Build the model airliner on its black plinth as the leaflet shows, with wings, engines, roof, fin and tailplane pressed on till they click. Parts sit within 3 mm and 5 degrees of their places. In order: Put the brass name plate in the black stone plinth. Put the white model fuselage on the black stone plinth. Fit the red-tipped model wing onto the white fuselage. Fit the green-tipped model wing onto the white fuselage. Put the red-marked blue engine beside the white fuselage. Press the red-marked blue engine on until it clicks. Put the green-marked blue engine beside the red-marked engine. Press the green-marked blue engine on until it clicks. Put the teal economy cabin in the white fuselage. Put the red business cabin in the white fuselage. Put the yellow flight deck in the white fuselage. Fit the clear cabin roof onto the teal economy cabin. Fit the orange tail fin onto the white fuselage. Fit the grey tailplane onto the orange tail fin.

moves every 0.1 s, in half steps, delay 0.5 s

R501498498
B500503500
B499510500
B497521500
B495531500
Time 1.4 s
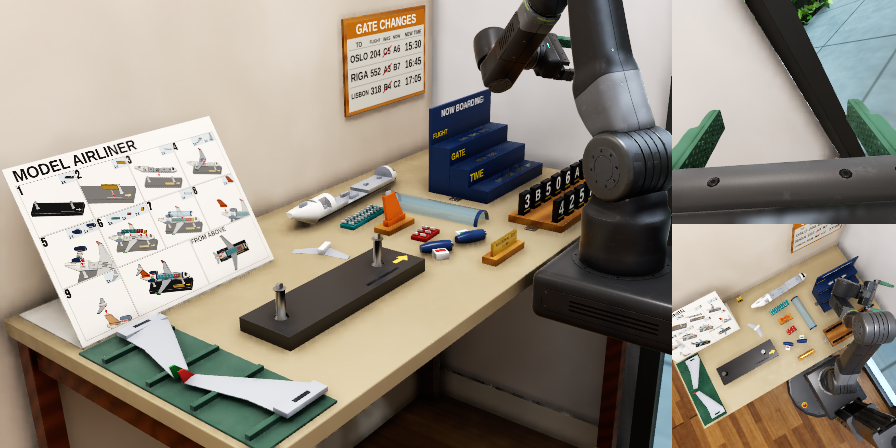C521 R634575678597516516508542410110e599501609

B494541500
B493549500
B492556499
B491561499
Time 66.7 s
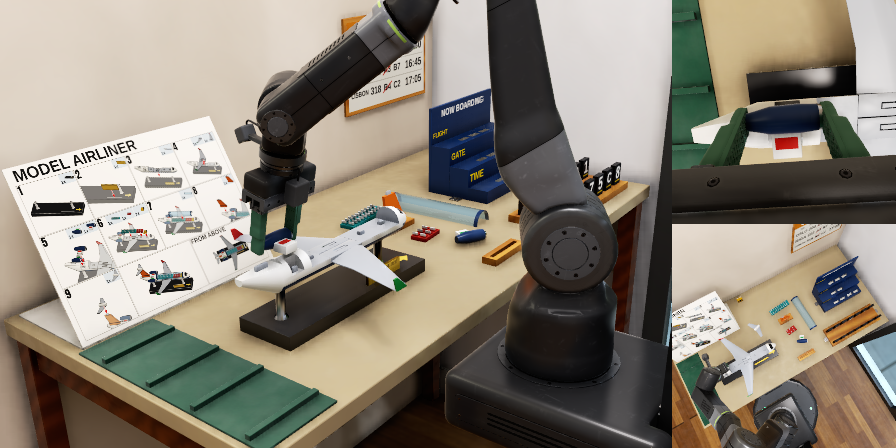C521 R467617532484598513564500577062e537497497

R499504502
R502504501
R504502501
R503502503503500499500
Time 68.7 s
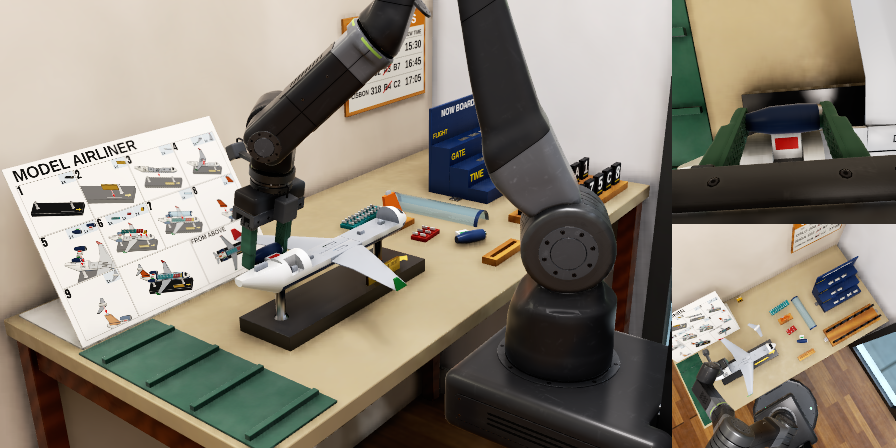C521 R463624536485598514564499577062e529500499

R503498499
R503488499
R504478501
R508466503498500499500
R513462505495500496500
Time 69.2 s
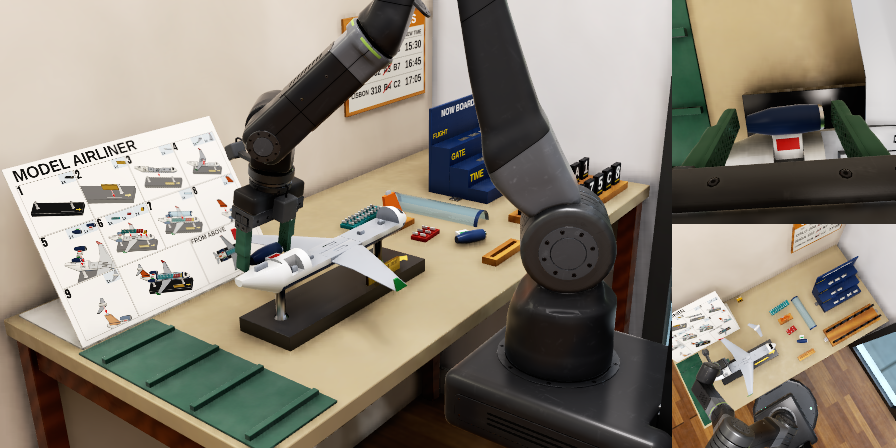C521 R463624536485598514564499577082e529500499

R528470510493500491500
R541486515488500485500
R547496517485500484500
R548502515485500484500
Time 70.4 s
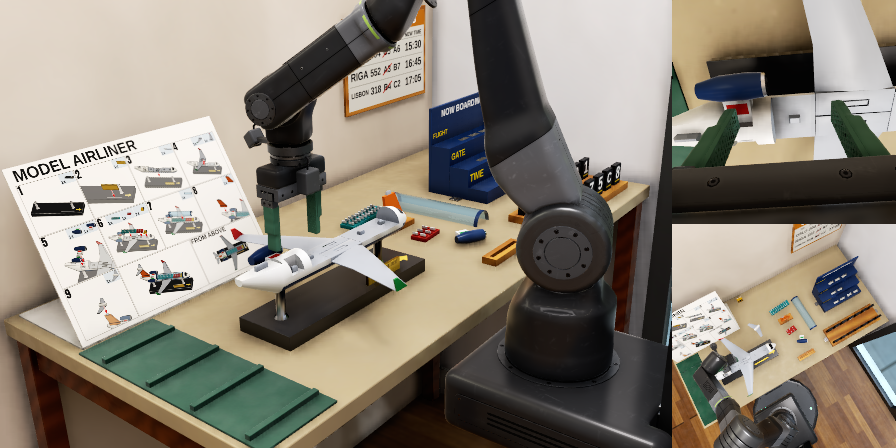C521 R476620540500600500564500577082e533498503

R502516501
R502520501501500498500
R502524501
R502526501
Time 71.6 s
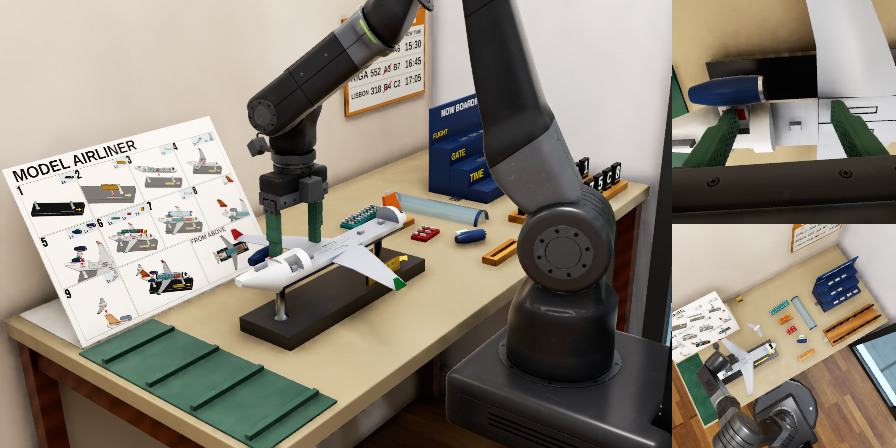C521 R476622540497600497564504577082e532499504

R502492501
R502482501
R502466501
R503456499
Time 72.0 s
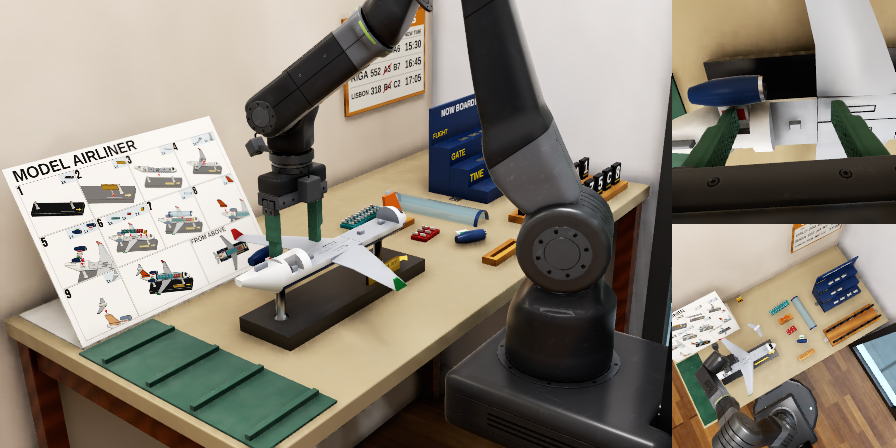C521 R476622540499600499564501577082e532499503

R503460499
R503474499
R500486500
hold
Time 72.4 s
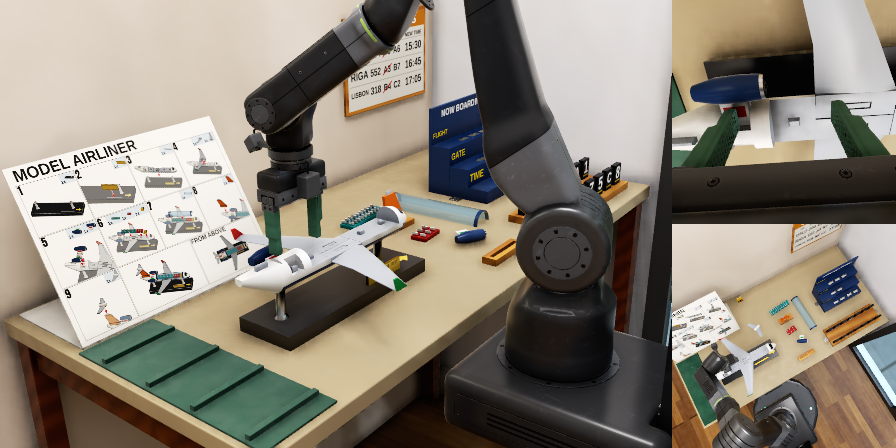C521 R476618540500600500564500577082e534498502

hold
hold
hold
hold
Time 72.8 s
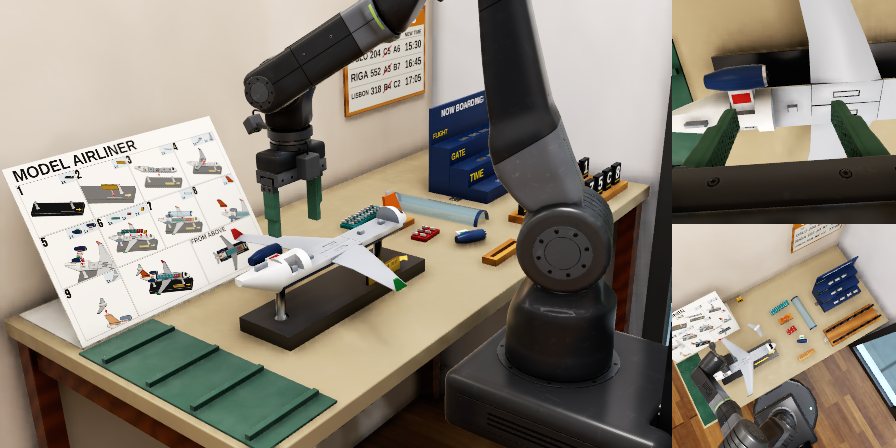C521 R476612540500600500564500577082e538497501

R504500501
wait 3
B500498500
B500492500
R502500501 B500483500
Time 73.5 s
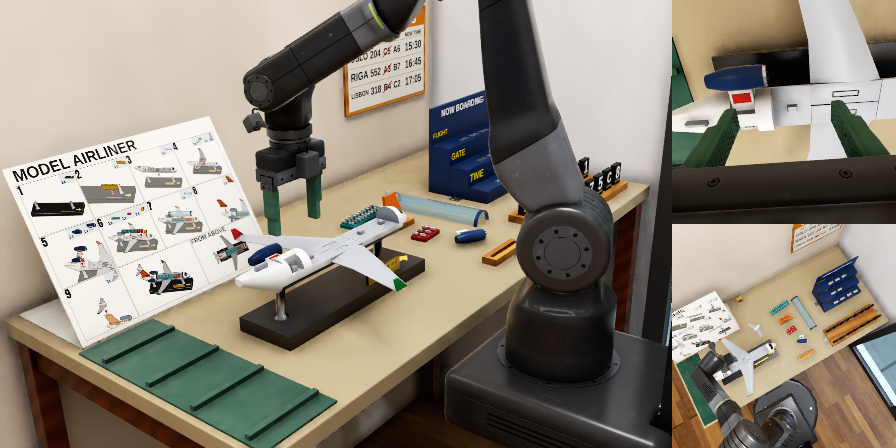C521 R476612540500600500564500577082e538497501

B500473500
B500465499
B499457499
B499450499
B499444499
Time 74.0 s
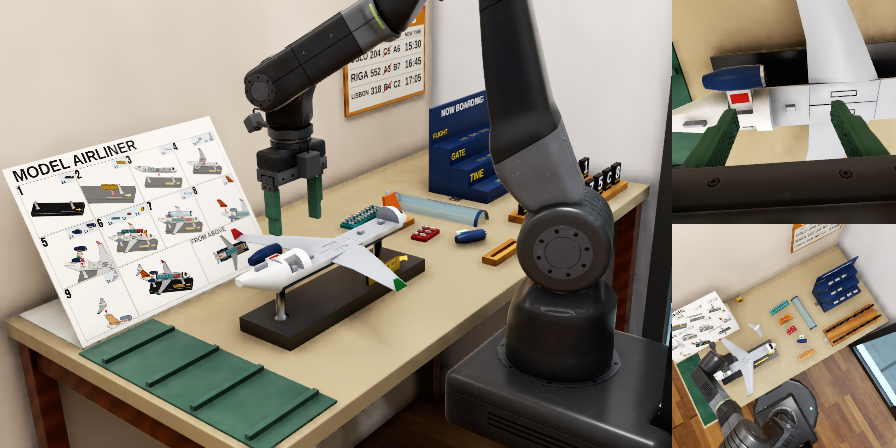C521 R477612542500600500564500577082e540497504

B500438499
B500434499
B499431499
B499430499
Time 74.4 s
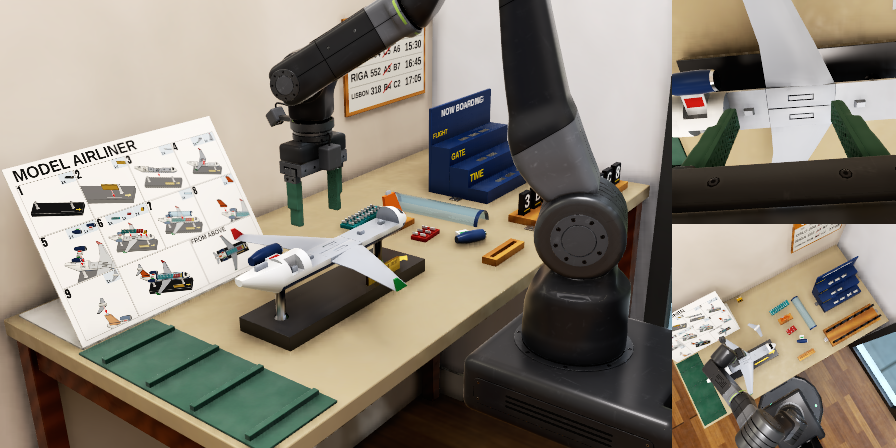C521 R488612554500600500564500577082e552497517

B499429499
B500429499
B499431499
B499434499
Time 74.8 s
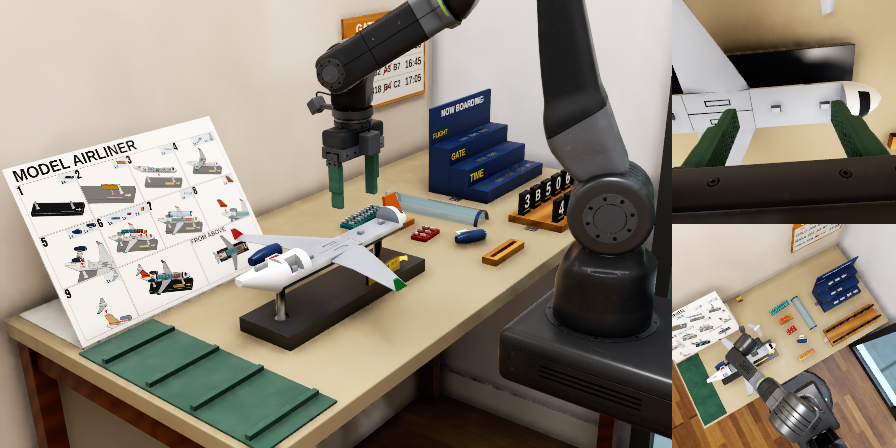C521 R505612575500600500564500576082e570497538

B499438499
B500443500
B500450500
B500457499
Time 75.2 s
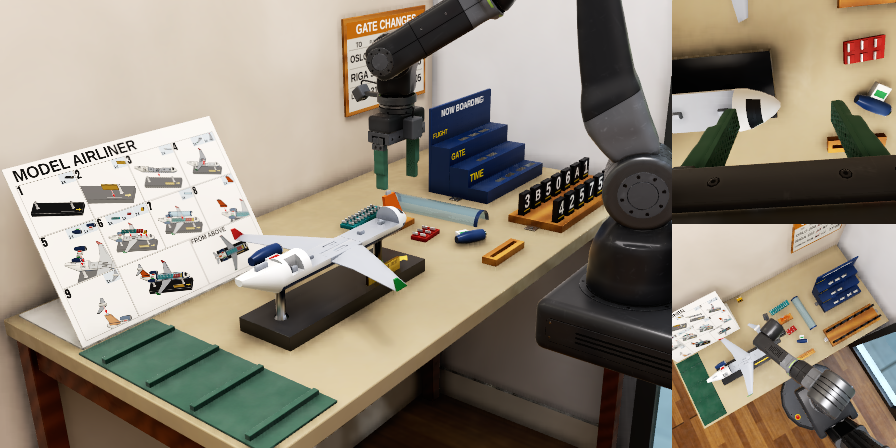C521 R525612598500600500565500576082e589497561

B499465499
B499473500
B500482500
B500491500
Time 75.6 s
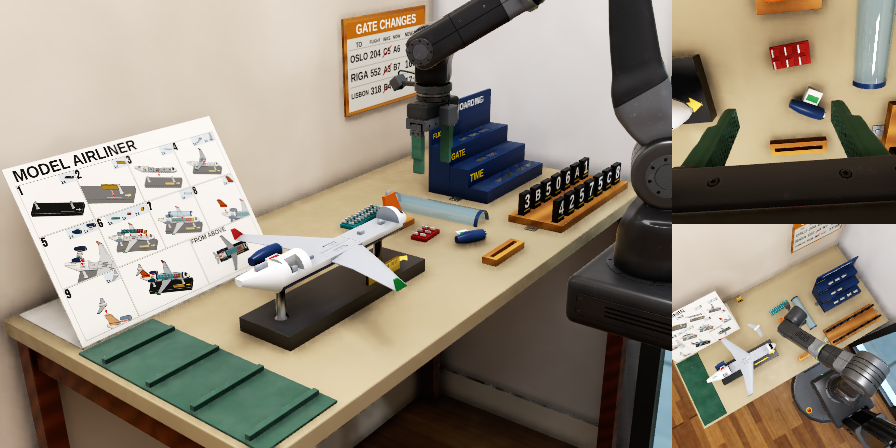C521 R543612618500600500565500576082e605497579

hold
hold
hold
hold
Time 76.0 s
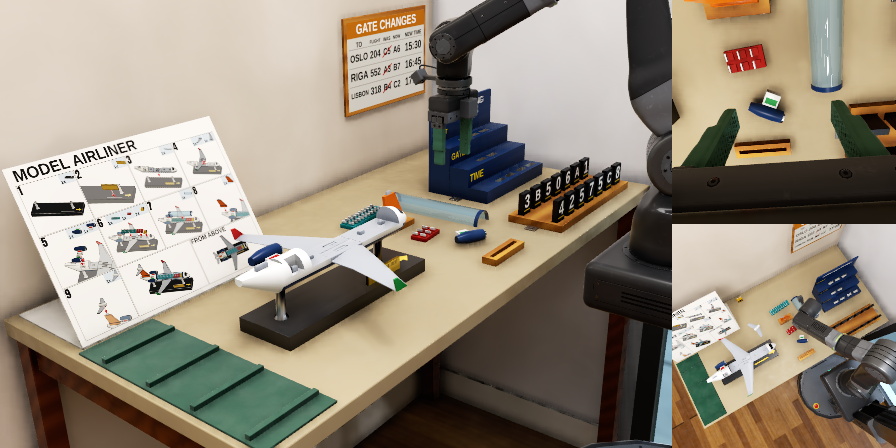C521 R552612628500600500565500576082e614497589

R503508492503506503500
R504522482507512509500
R508540467514520514500
R512554455521528518500
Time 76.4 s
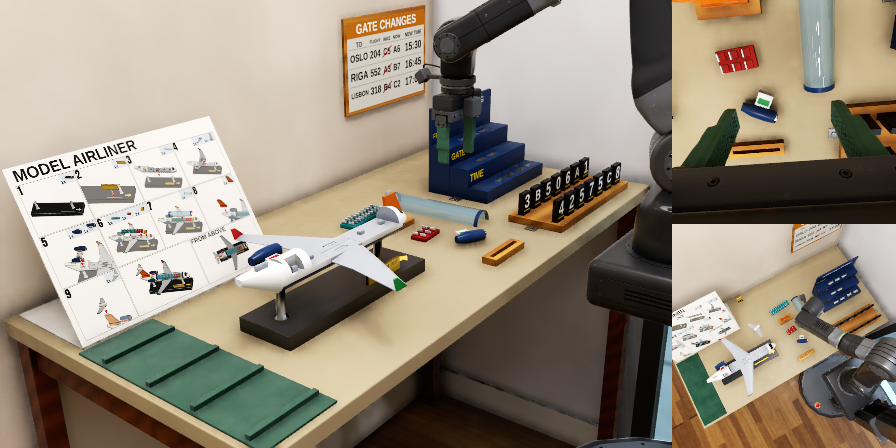C521 R553612629500600500565500576082e614497589

R512556455523530519500
R511552459522528516500
R510548461520528516500
R509546463518526515500
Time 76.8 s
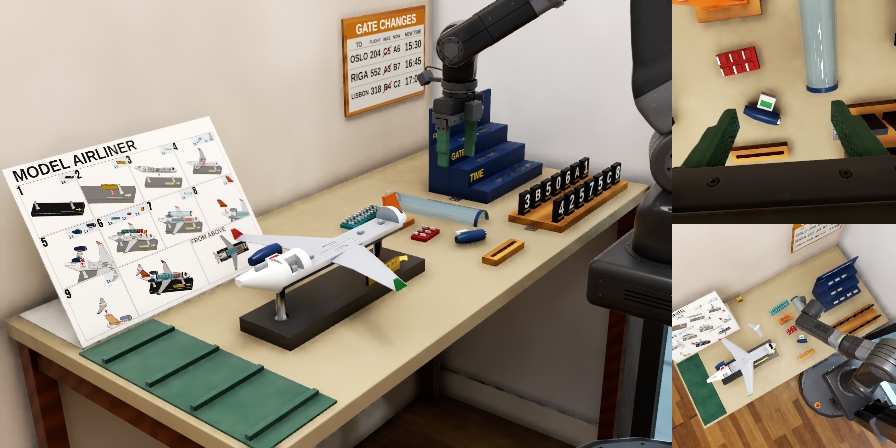C521 R553616627496600504569500572082e615496587

R510546467517522513500
R508542471514520509500
R508530479510514508500
R504518489504508506500
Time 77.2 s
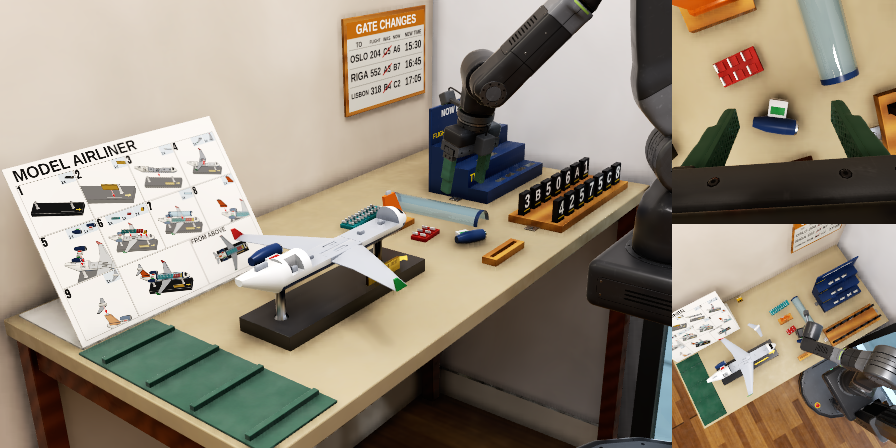C521 R555627618487597522583498556082e611497582

R503508497501504503500
R502502501
hold
hold
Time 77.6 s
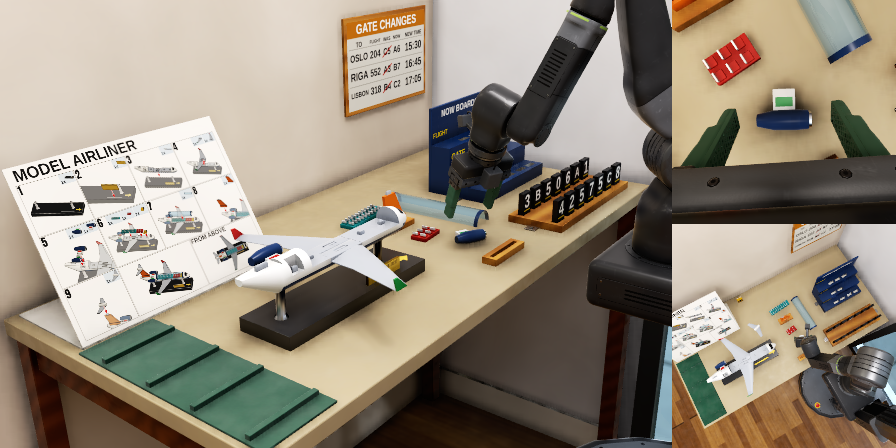C521 R557637611485592536591499542082e602501580

R500506500
R500516500
R501530503
R501538503500498500500
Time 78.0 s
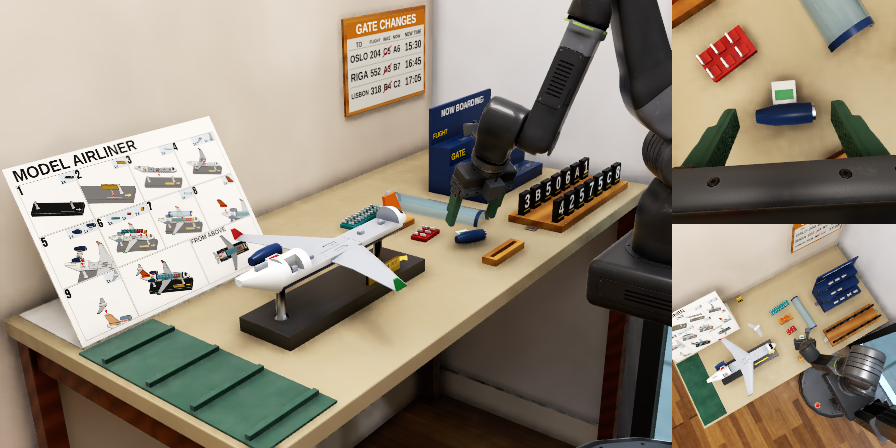C521 R557638610484591537592500540082e600501580

R502538501
R502530501
R502520501
R502510501
hold
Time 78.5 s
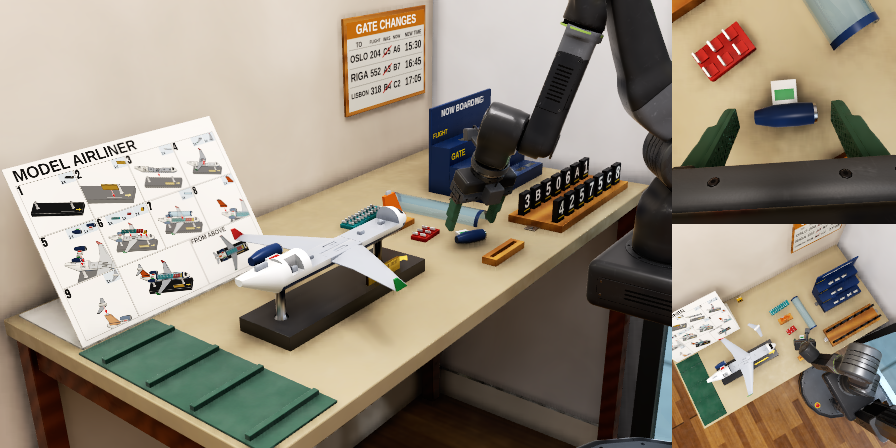C521 R557643610484591538592500540082e594505583

R503500499
hold
hold
R500500500500500500460
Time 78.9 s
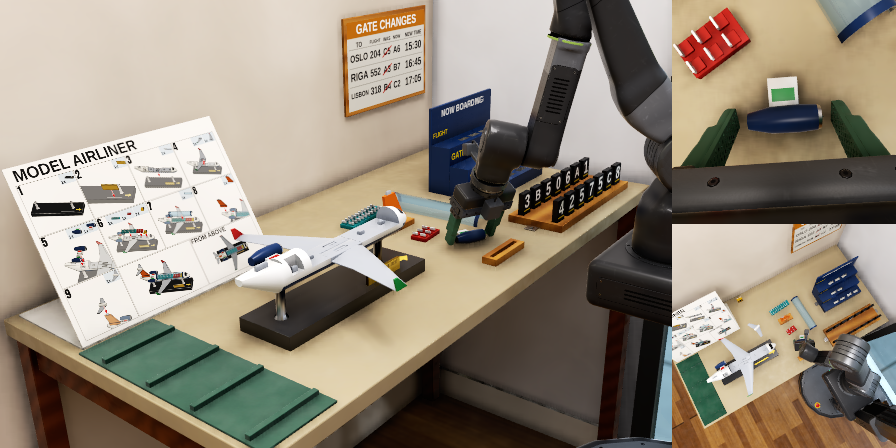C521 R557649610484591537592500540082e589508586

R500498500500500500460
R502498501500500500460
hold
R502500501500500500460
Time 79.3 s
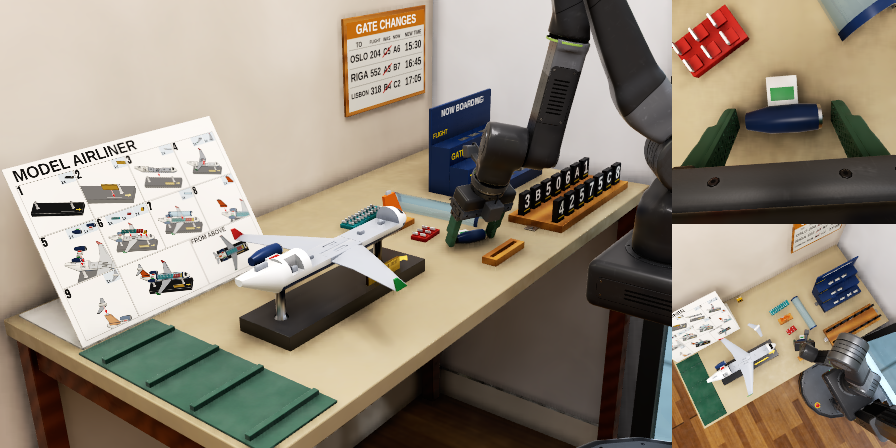C521 R557649610484591537592500540082e589508586

R500500500500500500490
R500498500500500500490
R502486501499500502490
R502470501
R502444501
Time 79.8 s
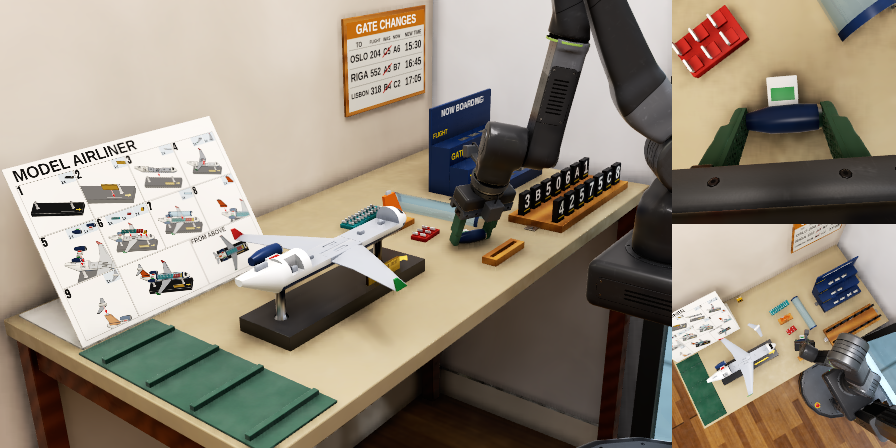C521 R557649610484591537592500540062e589508586

R500422500
R502406501503500499500
R503398499
R500400494501500498500
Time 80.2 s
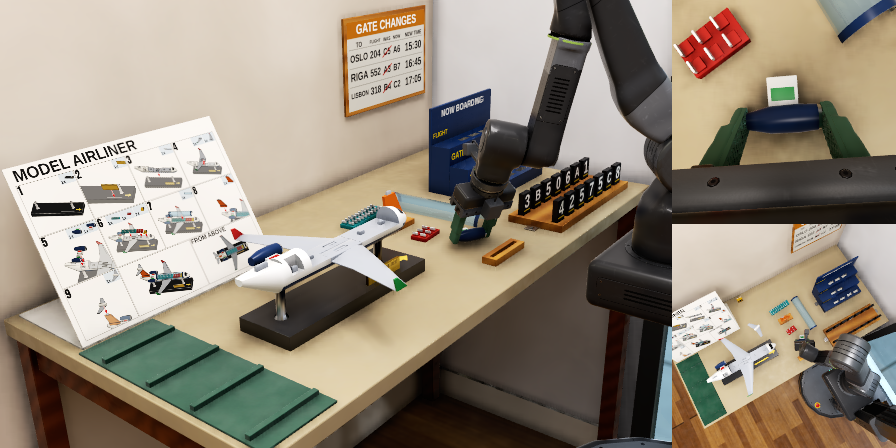C521 R557646610483591537592501540062e592506585

R494408487
R478428473500496500500
R461450456500494500500
R444474437501490498500
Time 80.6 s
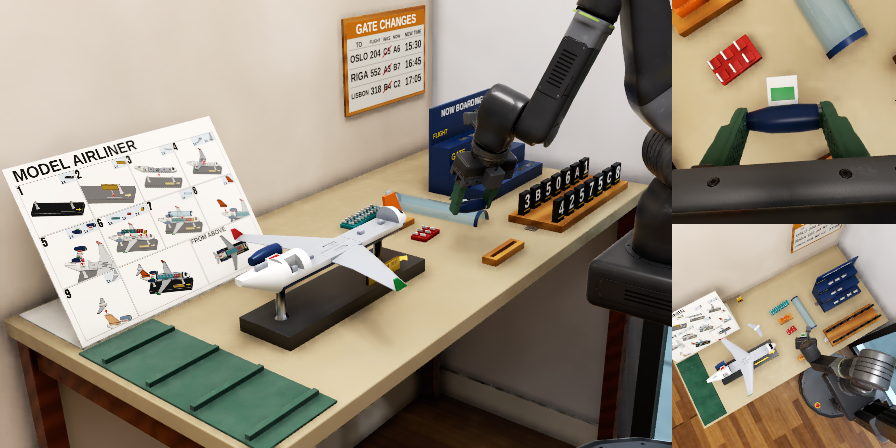C521 R557628610483591538591500541062e613496578

R434490425500488500500
R430498419500488500500
R430498417497488501500
R430498417497488501500
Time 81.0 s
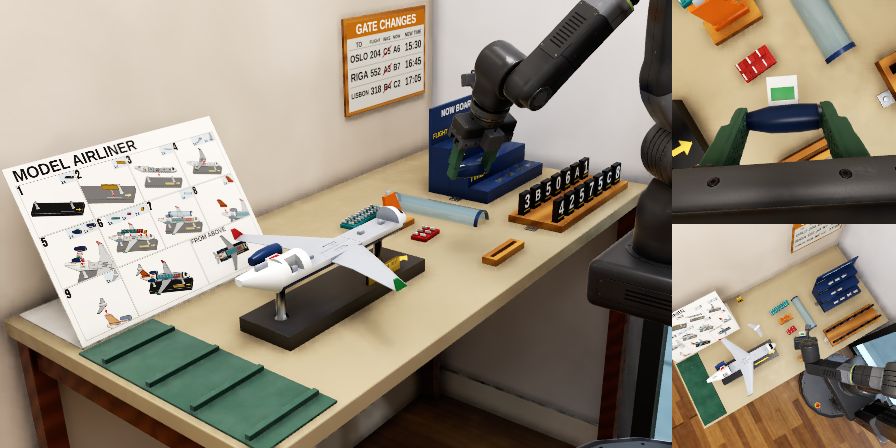C521 R553612604482591537590500543062e626493576

R430498417499488502500
R430498419500486500500
R430498419500486500500
R430498419500488500500
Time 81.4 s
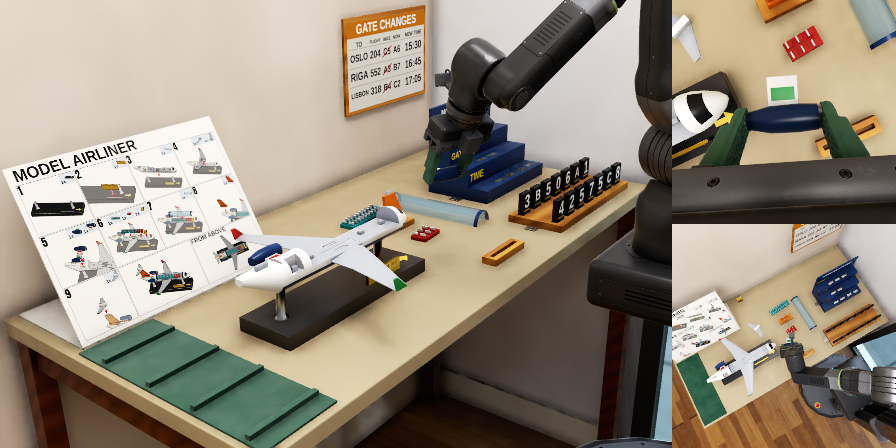C521 R538611587480591536586500550062e617496570

R430498417497488501500
R430498417497486501500
R431498420499488502500
R431498420500488500500
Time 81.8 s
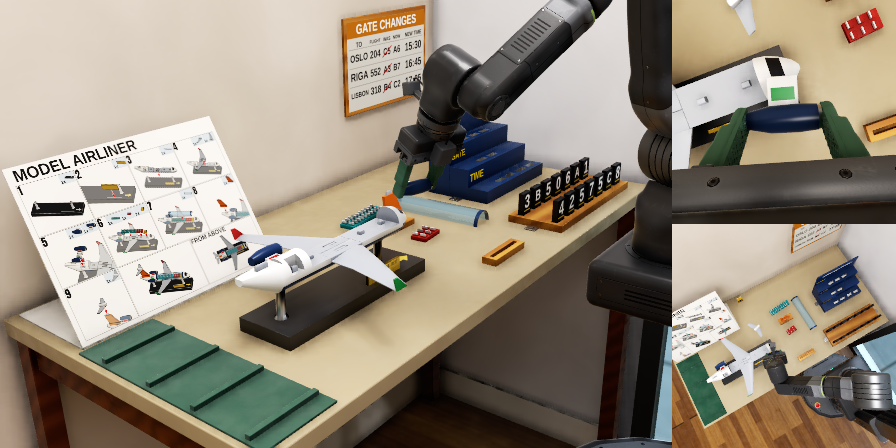C521 R522611570477591534581499558062e607500563

R432498418500488500500
R430496417499486502500
R432498418499486502500
R435500423499488502500
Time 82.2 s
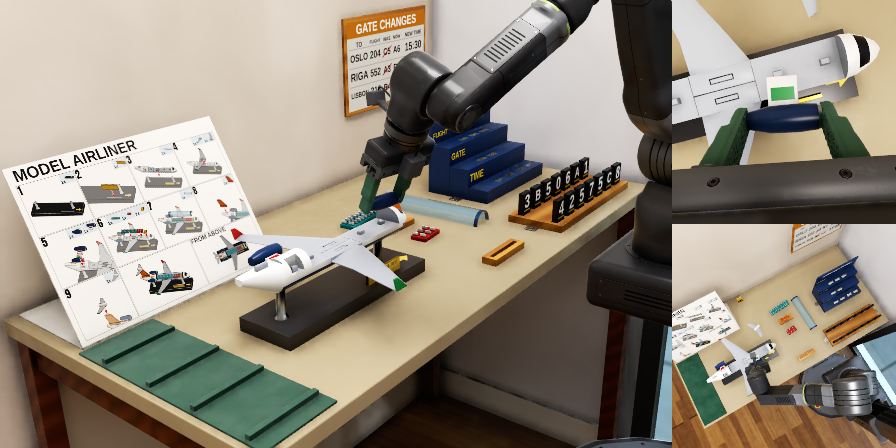C521 R507610552474591531576500565062e596506554

R441504429499490502500
R453512447500492500500
R471520464500494500500
R485520482
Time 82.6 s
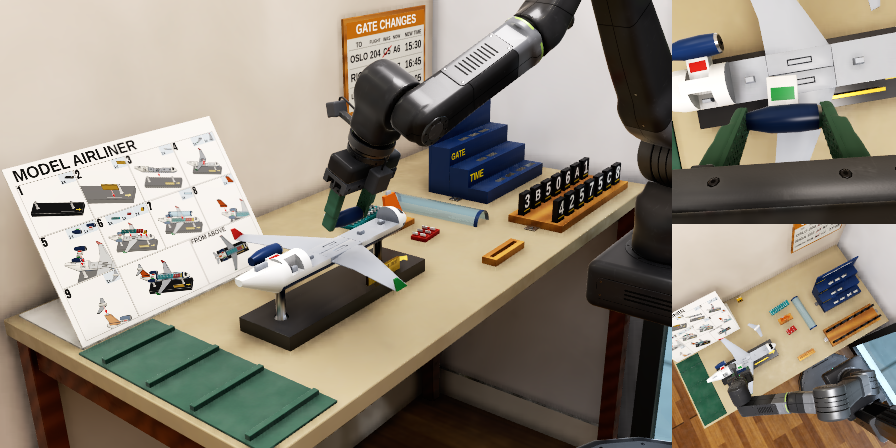C521 R492610534471591529569499572062e586515545

R496514494497498501500
R500508500
hold
hold
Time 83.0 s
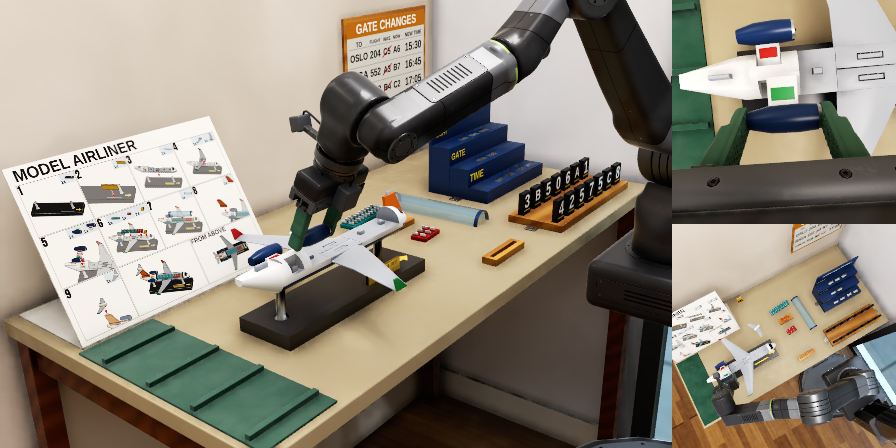C521 R481613522470591527565499576062e579524538

hold
hold
hold
R504496501
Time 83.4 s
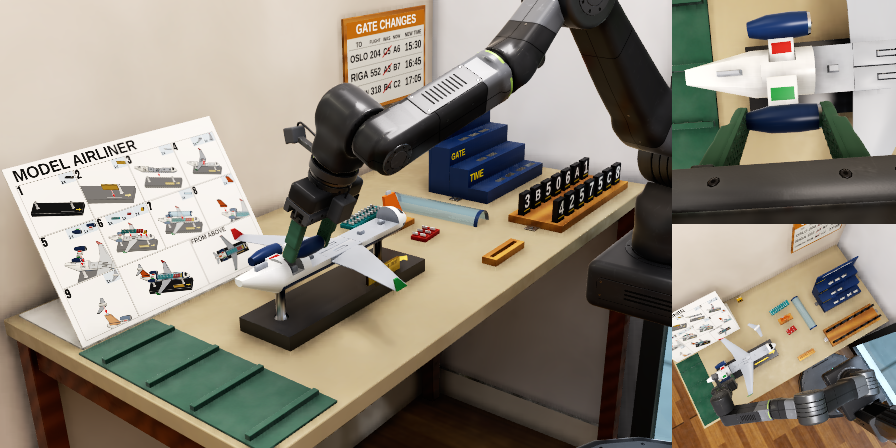C521 R480616521469591526564500577062e578525537

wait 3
R501504503499500502500
R501508504496500505500
R499510502488500509500
R503506499485500512500
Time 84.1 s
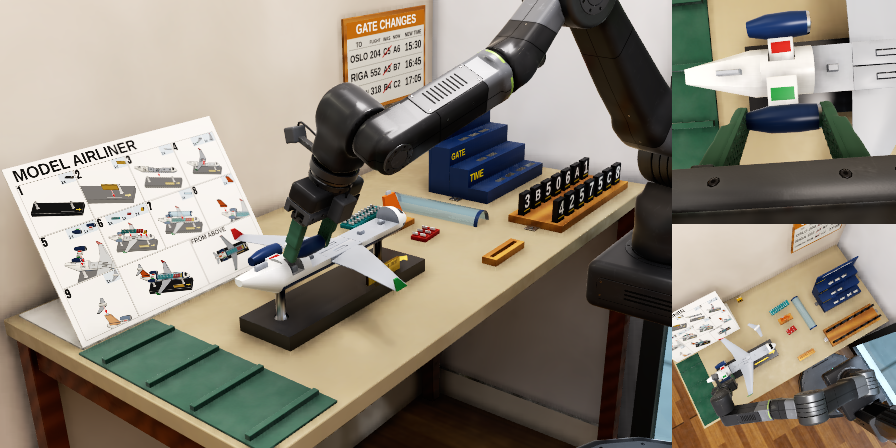C521 R481615521469591526564500577062e578525537

R504504499488500509500
R504506501494500504500
R503506503
R503504503
R503502503507500494500
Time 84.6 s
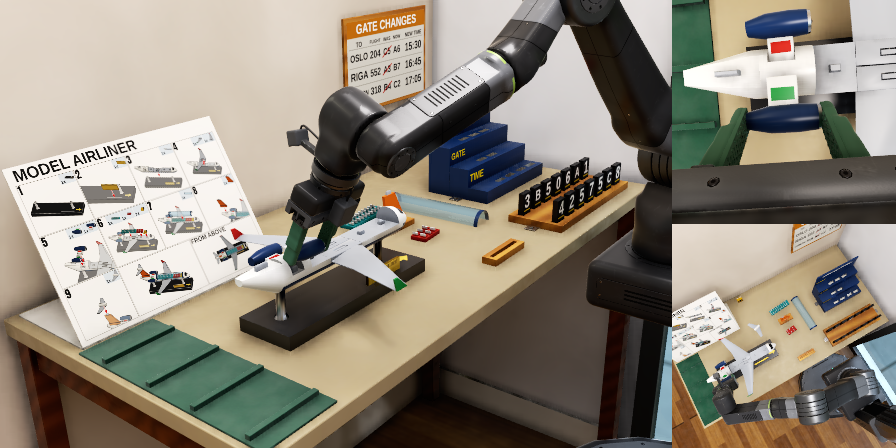C521 R480617521465591521564507576062e579523539

R501504503512500490500
R501508503514500490500
R499510502509500493500
R499514502
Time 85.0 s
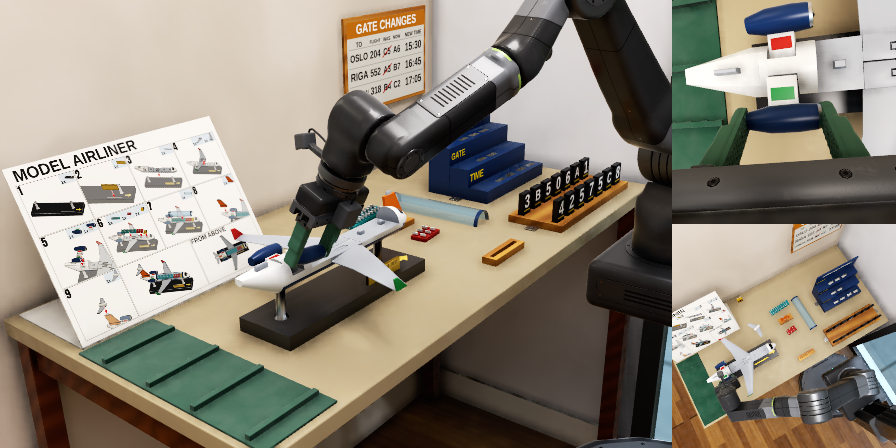C521 R481619521462591518564512576062e580522539

R499514502503500499500
R500512500
R502510501
hold
